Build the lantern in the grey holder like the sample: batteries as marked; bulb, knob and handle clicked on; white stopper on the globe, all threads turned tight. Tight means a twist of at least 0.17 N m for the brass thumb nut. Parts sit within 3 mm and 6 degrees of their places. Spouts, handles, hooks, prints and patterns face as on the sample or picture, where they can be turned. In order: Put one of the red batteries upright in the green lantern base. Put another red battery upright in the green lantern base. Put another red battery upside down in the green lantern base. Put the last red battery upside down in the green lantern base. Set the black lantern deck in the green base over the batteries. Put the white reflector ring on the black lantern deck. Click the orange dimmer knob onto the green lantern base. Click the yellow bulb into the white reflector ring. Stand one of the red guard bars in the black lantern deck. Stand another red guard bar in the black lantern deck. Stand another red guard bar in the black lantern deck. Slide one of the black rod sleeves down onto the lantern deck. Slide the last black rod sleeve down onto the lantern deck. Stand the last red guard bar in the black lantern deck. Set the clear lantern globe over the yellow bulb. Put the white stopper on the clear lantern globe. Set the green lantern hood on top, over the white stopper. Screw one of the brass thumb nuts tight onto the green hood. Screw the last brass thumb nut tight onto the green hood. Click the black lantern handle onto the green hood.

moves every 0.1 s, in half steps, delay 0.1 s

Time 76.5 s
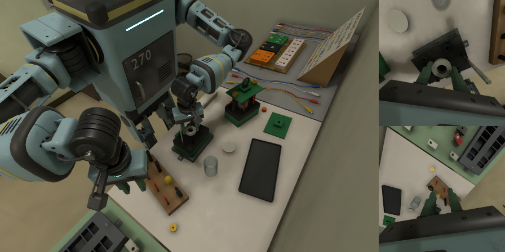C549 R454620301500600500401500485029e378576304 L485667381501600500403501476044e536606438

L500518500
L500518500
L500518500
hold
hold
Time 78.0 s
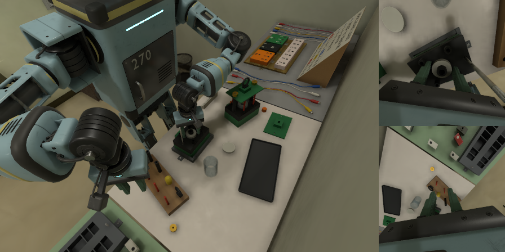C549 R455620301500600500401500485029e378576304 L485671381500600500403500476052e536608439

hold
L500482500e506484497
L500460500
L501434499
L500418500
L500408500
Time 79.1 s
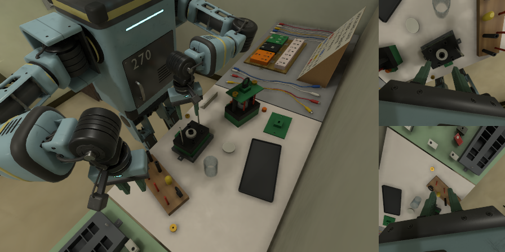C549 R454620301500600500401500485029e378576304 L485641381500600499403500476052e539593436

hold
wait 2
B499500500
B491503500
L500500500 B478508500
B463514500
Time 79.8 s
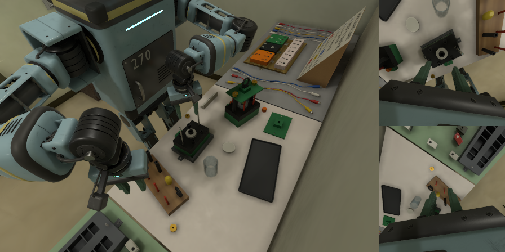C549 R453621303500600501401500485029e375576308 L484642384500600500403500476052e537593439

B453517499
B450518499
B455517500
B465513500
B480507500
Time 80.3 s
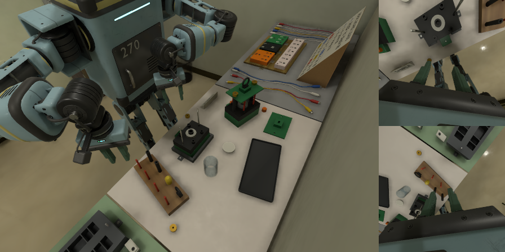C549 R438620326500600500401500485029e361576329 L468641407501600499403501476052e523593460

hold
hold
hold
hold
hold
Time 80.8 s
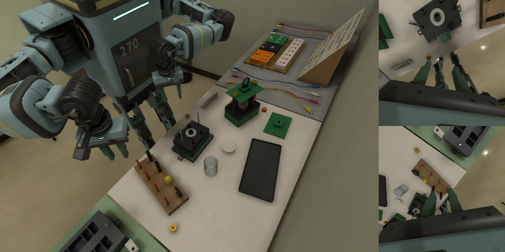C549 R438621326500600500401500485029e361576330 L469641407500600500403500476052e522593461

hold
hold
hold
L510478501
L521456504497504500500
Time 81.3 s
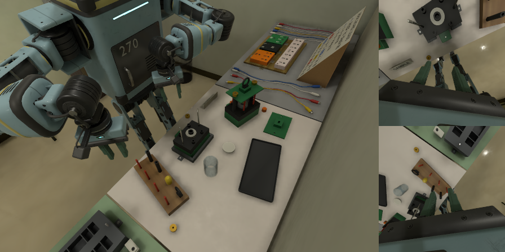C549 R437621327500600500401500485029e361576330 L469640407501600500403500476052e523593462

L550448510496508499500
L579452514493510499497
L599464517493512499500
L605476517492514497500
L605486519490516499500
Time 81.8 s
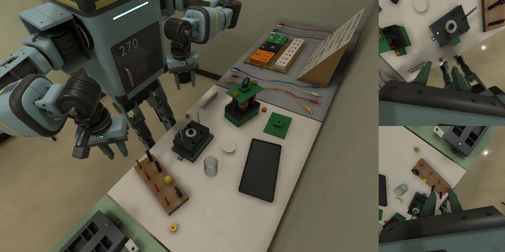C549 R437620327500600500401500485029e361576330 L490629411501600493401500486049e533586476

L605488517490516499496
L606492518490514499500
L606492518490514499500
L606494518492514500500
L605492517492514500497
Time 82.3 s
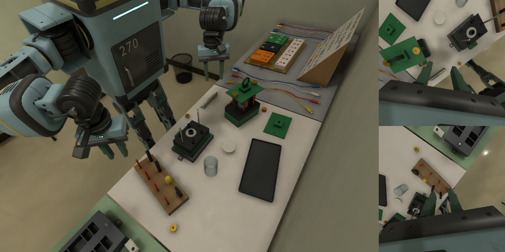C549 R437620327500600500401500485029e361576330 L518626416500599484400500500045e540585497

L603492518490514499500e509490559
L603494518490516499500
L606496518490516501500
L605500517490514501496
L603506518490514501500
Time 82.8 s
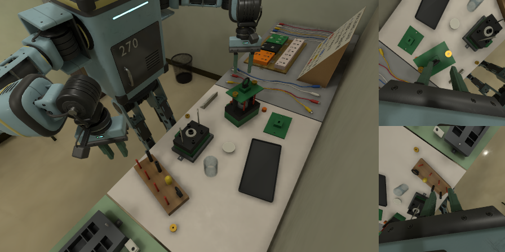C549 R437620327500600500401500485029e361576330 L546625421496597475401500514038e541584510

L603512518492514500500
L600524518492514500500
L593538514490514501500
L574564511493512501500
L552584507494508500497
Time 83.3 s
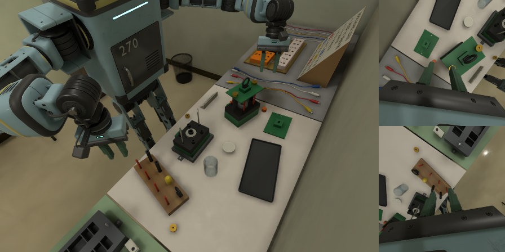C549 R437620327500600500401500485029e361576330 L572634426491594468403499526038e541588511

L527598504e493534490
L508604500e491536492
L500608500
L499610501
L501606499
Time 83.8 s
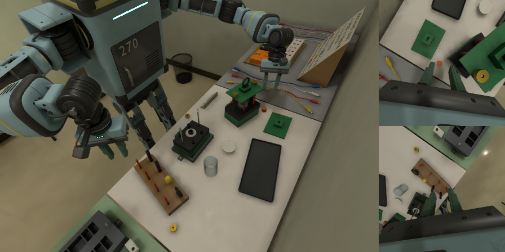C549 R437620327500600500401500485029e361576330 L575662426490594467404500527035e538600507

L500602497
L499584499
L500558500
L500528500
L499510501
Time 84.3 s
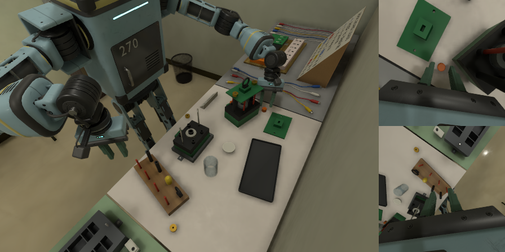C549 R437620327500600500401500485029e361576330 L575681426491594467404500527035e534608502

hold
hold
R500500500 L500512500
L501524501
L499528501503500500500
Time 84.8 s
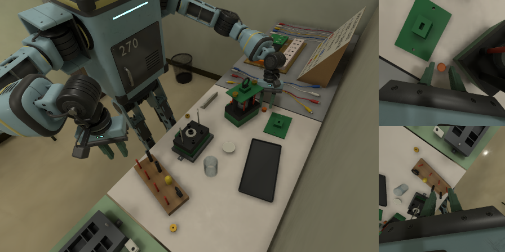C549 R437620327500600500401500485029e361576330 L575684427491594467404500527035e533609501

L500524500
L500516500500500500500
hold
hold
L500500500500500500465
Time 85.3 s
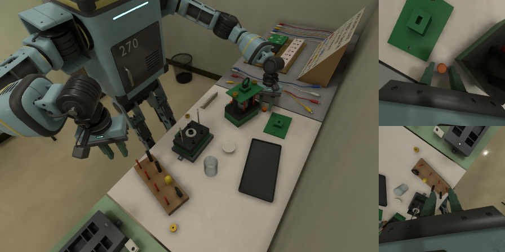C549 R437620327500600500401500485029e361576330 L575687427491594468404500527035e532611499

L500500500
hold
hold
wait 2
L500472500
L500442500e517470525
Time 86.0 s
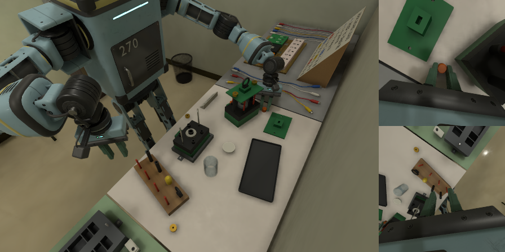C549 R437620327500600500401500485029e361576330 L575687427491594468404500527021e533610500

L503412500e524456532
L499398501e523454531
L499390501e520452528
L500384500
L497386500
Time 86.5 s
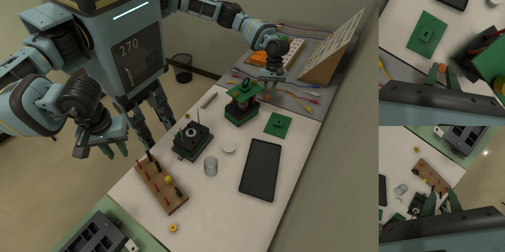C549 R437620327500600500401500485029e360576330 L575661427491594468404500527021e538597508

L492388497500498500500
L476394490500494500500
L455404483500488500500
L432420478500480500500e507466513
L416436471500476500500
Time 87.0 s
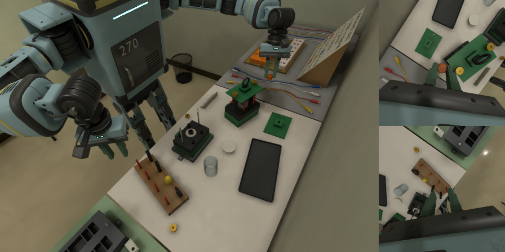C549 R437620327500600500401500485029e361576330 L568633424494594467402501520021e541587513

L404454466500474503500
L399468465500470503500
L397478465499470501500
L395484464500470500500
L395492464500468500500
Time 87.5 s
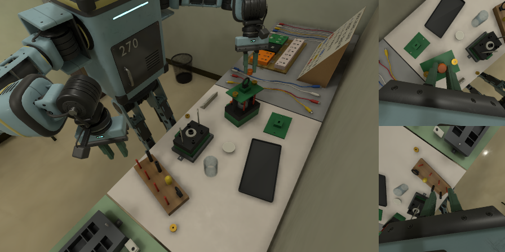C549 R437620327500600500401500485029e361576330 L542622415502594466400500495021e541585508

L394498462499468501500e496496442
L395504464499470501500
L397508465501470501500
L397516465501470501500
L397522465499470501500
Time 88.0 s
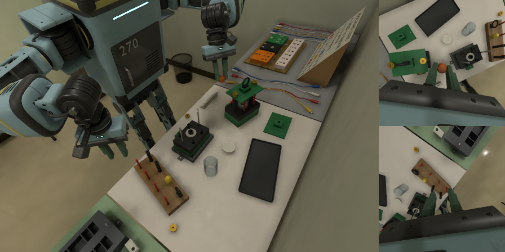C549 R437620327500600500401500485029e361576330 L514623405512594469406501467021e538586489

L397528465499470501500
L398534466500470500500
L402542468500470500500
L407552469500472500500
L416566473500476500500e442536434
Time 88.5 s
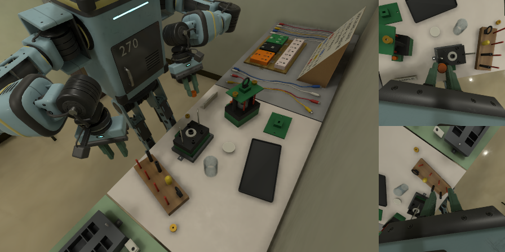C549 R437620327500600500401500485029e361576330 L487632396520594473419500442021e525593465

L428578476499478501500e445540448
L448592482499484501500
L467604490500492500500
L486610494
L496608499499498501500
